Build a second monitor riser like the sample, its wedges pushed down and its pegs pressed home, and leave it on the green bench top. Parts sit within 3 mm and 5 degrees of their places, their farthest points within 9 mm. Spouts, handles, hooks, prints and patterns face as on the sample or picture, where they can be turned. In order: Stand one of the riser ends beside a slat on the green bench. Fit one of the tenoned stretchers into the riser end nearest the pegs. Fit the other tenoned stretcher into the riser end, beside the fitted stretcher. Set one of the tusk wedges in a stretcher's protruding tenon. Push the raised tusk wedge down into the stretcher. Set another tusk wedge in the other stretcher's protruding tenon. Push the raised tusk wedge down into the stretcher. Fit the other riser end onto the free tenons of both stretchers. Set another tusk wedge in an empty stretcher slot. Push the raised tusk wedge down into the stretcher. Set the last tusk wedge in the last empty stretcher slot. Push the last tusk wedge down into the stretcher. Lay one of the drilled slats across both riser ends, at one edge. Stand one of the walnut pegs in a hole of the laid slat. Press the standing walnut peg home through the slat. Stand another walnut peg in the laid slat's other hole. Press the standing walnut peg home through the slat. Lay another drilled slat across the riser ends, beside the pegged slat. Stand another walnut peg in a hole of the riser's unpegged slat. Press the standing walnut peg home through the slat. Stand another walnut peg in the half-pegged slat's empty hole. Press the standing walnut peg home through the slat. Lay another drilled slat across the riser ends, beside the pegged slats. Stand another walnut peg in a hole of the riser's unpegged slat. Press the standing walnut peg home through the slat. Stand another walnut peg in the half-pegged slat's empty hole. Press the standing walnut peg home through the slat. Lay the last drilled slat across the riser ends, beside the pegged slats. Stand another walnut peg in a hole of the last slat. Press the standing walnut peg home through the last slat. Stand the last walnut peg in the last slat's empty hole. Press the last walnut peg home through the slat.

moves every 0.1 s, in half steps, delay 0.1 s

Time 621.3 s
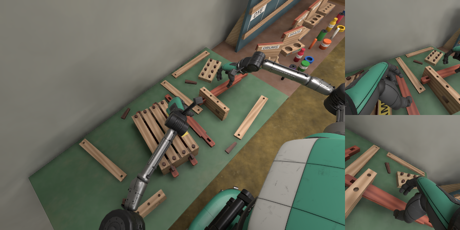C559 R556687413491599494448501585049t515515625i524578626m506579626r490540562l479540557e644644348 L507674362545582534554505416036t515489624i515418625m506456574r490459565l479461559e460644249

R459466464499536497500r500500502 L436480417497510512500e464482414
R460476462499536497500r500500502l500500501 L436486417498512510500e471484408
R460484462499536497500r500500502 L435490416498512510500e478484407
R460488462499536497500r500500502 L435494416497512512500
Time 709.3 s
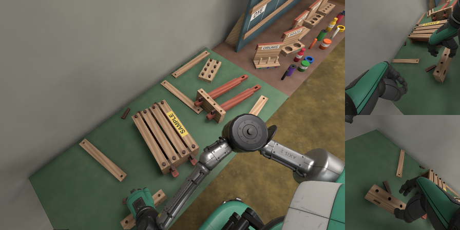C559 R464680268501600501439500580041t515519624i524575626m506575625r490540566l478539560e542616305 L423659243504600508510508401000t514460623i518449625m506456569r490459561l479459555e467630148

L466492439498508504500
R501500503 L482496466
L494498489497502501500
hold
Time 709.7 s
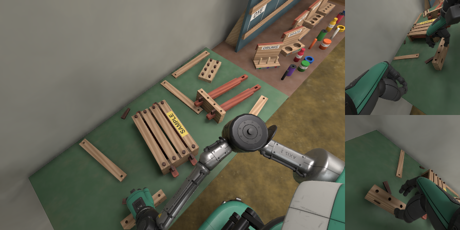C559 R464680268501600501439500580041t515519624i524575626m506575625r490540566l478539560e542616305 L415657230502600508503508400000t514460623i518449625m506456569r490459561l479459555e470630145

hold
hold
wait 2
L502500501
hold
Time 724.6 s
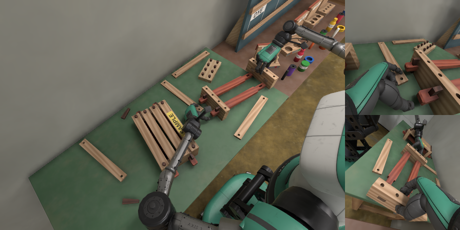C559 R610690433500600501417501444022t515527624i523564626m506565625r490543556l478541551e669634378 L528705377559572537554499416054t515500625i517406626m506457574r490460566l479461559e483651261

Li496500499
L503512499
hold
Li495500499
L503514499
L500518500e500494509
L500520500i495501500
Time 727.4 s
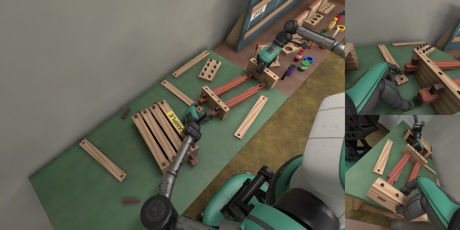C559 R610690433500600502417501444022t515527624i523564626m506565625r490543556l478541551e669634378 L528705377557571541554505416053t515500625i517407626m506457574r490460566l479461559e484655260

hold
hold
R500502511 L501544498485500495500i488499498
R505500513 L499536497488500497500
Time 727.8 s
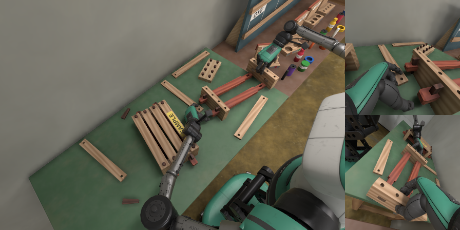C559 R611690433500600502417501444022t515527624i523564626m506565625r490543556l478541551e669634378 L528705377557571541554505416054t515500625i516406625m506457574r490460566l479461559e484655260

R508498512 L497528497490500498500
R506498511 L494520495490498498500
R503498508e499492502 L492498494491498496500
L491472496490498498500
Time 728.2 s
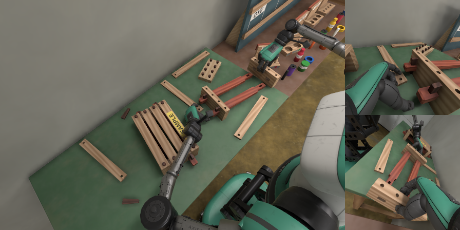C559 R613690435500600501417500444022t515527624i523564626m506565625r490543556l478541551e669634378 L529705377557571542553507416055t515500625i512404625m506457574r490460566l479461559e484656259

L502452501488498503500i494501500e490448517
L513442506484498511500i501501501
L522460510478500519500i503502501
L527478514475500526500i504502500
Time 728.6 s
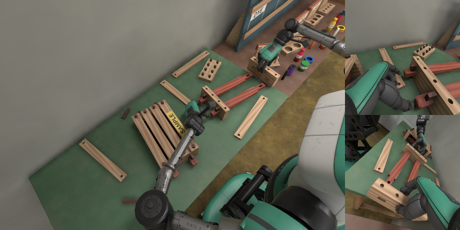C559 R612690435500600501417501444022t515527624i523564626m506565625r490543556l478541551e668633379 L529696378552578536555502416055t515500625i511404625m506457574r490460566l479461559e482647262

L524486515475500526500
L522488514476500524500
L514492508485500515500e516470538
hold
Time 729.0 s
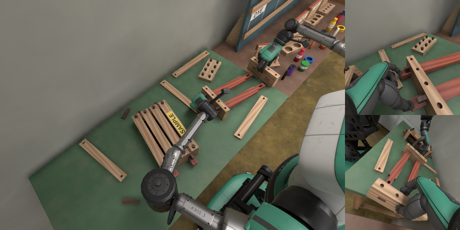C559 R612690435500600501417501444022t515527624i523564626m506565625r490543556l478541551e668633379 L533693380536591521554497416054t515500625i515406625m506457574r490460566l479461559e486638274

hold
hold
hold
hold
R501498498
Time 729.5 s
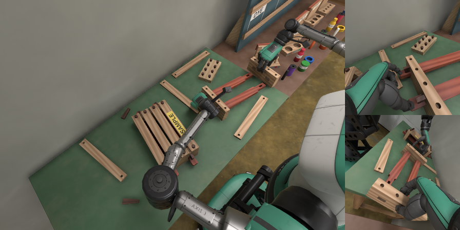C559 R612690435500600501417501444022t515527624i523564626m506565625r490543556l478541551e668633379 L533693380536591520554497416054t515500625i515406625m506457574r490460566l479461559e487636276

R502498496 L501500498
hold
hold
hold
L505500504503500499500
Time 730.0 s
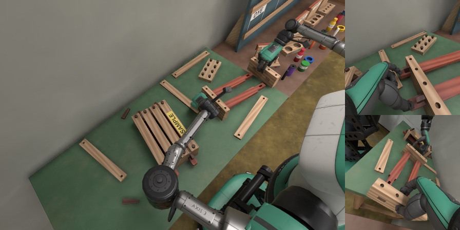C559 R613690435500600501417501444022t515527624i523564626m506565625r490543556l478541551e669633378 L533693380536591520554497416054t515500625i515406625m506457574r490460566l479461559e487636276

L509502509506500501500
L506504505507500499500
L500508500504500495500
L495508498502500495500
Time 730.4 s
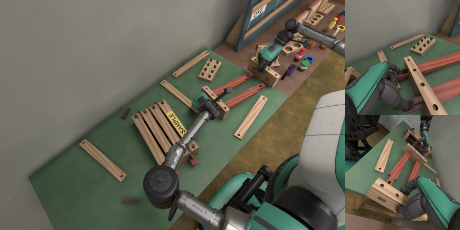C559 R613690435500600501417501444022t515527624i523564626m506565625r490543556l478541551e669633378 L535694381537590523554499416054t515500625i515406625m506457574r490460566l479461559e487638276

L495510496502500495500
L495514496504500495500
L495514496504500495500t498500500
L497516497502500495500
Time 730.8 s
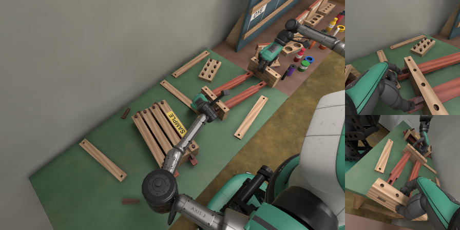C559 R613690435500600501417501444022t515527624i523564626m506565625r490543556l478541551e669633378 L534695381540588525554499416055t516501624i515406625m506457574r490460566l479461559e486640274

L499514497502500496500
L499514497501500498500t498499500
Lt497499500
Li499500500
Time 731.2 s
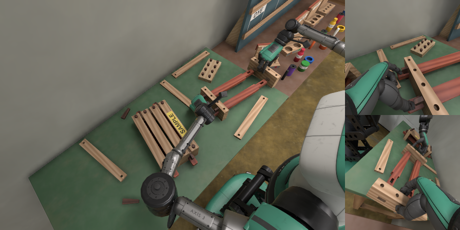C559 R613690435500600501417501444022t515527624i523564626m506565625r490543556l478541551e669633378 L533696381543586527554499416055t517501624i516406625m506457574r490460566l479461559e485641272

Lt496499500
R497500501
R495506496497502503500 Li498500500
R491510491496502505500
R487508490497502503500 Lt495498499
R484504491
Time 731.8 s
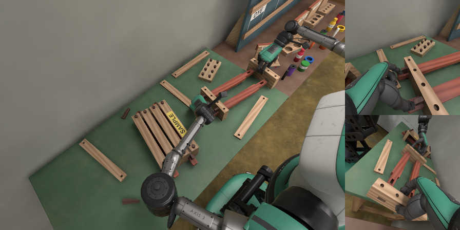C559 R612691434498600499417498445022t515527624i523564626m506565625r490543556l478541551e669633378 L533695381543586527554499416055t516501624i515406625m506457574r490460566l479461559e485641272

R484500491 Lt495498500
R486500492
R486502492
R486502492 Lt495498500
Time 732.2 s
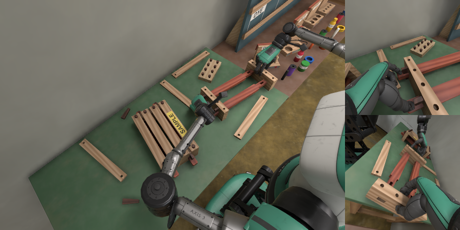C559 R609691431498600499416498446022t515527624i523564626m506564625r490543556l478541551e669634378 L533695381543586527554500416055t516501624i515406625m506457574r490460566l479461559e485641272

R489502495
Lt495498500
Lt494498500
hold
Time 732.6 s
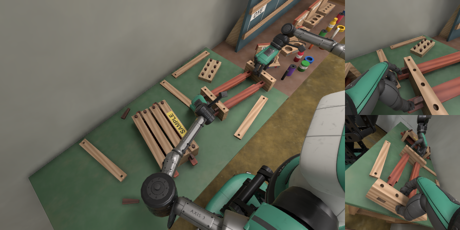C559 R607691430498600499416498446022t515527624i523564626m506564625r490543556l478541551e669634378 L533695381543586527554499416055t516501624i515405625m506457574r490460566l479461559e485641272

R499502502499500502500
R498500499498500505500
R495498498495500506500 Lt494498500
R484500491
R474500484499498502500 Lt494498500
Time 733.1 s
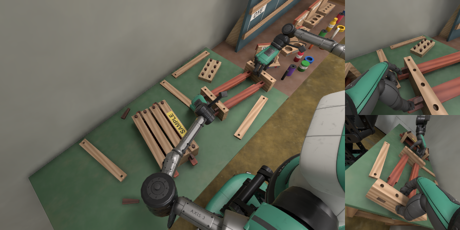C559 R606691430495600497416494446022t514527624i523564626m506564625r490543556l478541551e669634378 L534695381543586527554499416054t516501624i515406625m506457574r490460566l479461559e485641272

R469498482
R467498481t504529490m499489496
R467500481
R471500482
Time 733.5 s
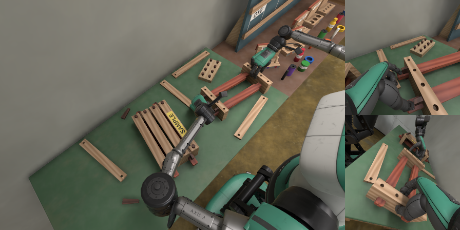C559 R601691426495600497417494445022t515526624i523564626m506564625r490543556l478541551e669634378 L533695381543586527554499416055t515501625i515406625m506457574r490460566l479461559e485641272

R476500485 Lt494498499i500501500
R483500490
R487500494
R489500495
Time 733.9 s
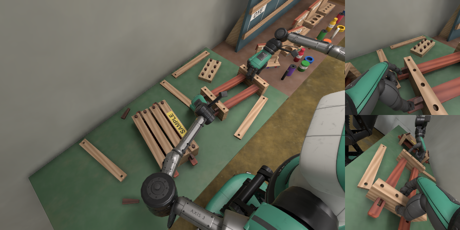C559 R596691423495600497417494445023t515526624i523563626m506564625r490543556l478541551e669634378 L533695381543586527554499416055t515501624i515406625m506457574r490460566l479461559e485641272

R491500496
R493500497i499485494m500491496 Lt495497501i500501501
hold
hold
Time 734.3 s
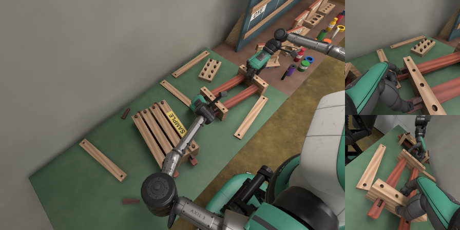C559 R595691423495600497417494445023t515525625i523562625m506563625r490543556l478541551e669634378 L533695381543586527554499416055t514501624i514406625m506457574r490460566l479461559e485641272

R500502500t502524493i498489496m500493497 L501510498t496497500
R505502504499500502500t500508498i499496499m500498499 L501506498
Rt500499500i499500500m500501500 L498502499t497497500i501501500
Rt500498500i500501500 L496498498t497498500
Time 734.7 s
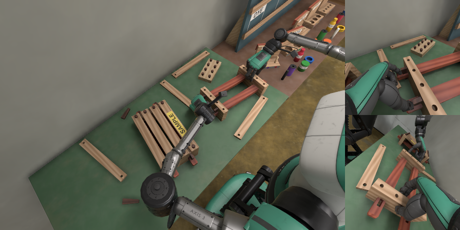C559 R595692423494600497417494445023t515526625i524563625m506563625r490543556l478541551e669634378 L533695380543586526554499416054t514500625i515405626m506457574r490460566l479461559e485641272

Rt500498500i500501500m500501500 L496494498
R504498502t500498500i500502500m500502500 L497488497t499499500i500499499
R502478501t500495500i500506500m500505500r500499501l500499501 L495470496t502501500
R502456501i500509500m500509500r500499502l501498503 L494450495t504502500e493470492
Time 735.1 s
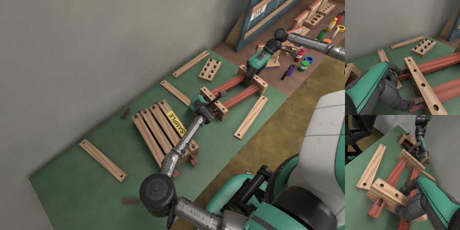C559 R595692423494600497417493445028t515523625i524566626m506566625r490543556l478541551e669634378 L532694380543586526554499416052t511499625i515407626m506457574r490460566l479461559e485640271

R501448498t500497500m500507500r500498506l501498505 L494432495e493460492
R501452498t500500499i500503500m500503500r500499504 L494424495e493460490
R500470500t500501500 L495428498e496464494
Rr500498503l500500502 L500440500e499470497
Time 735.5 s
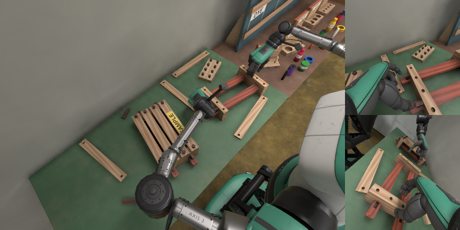C559 R596682423494600497417493445040t515519624i524574626m506574625r490541561l479539555e670632377 L531681379542587527554499416054t515500625i515406625m506457574r490460566l479461559e483633270

Rr500498503 L502466501
Rr500499503l500500502 L502486501
Rr500500502l500500502
hold
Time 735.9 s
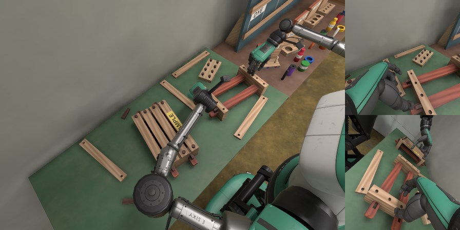C559 R596681423494600497417493445039t515520625i524574626m506573625r490539564l479539558e670632378 L531672379542587527554499416054t515500625i515406625m506457574r490460566l479461559e483629269

hold
Rt500497501i499504501m500496498
Rt500487501i497515501m499483487r500501501
Rt500476500i494524500m499471467
Rt500473498i493525498m500476458
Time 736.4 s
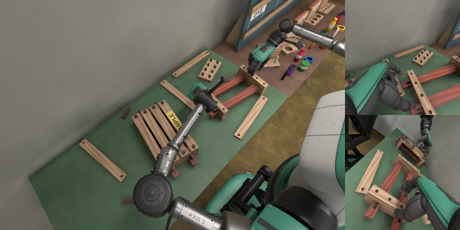C559 R596681423494600497417493445042t515516625i523579627m506567622r490539565l478539559e670632378 L531672379542587527554499416054t515500625i515406625m506457574r490460566l479461559e483629269

Rt500480497i494517496m501488465
Rm501497484
Rm500499494
Rm500501497
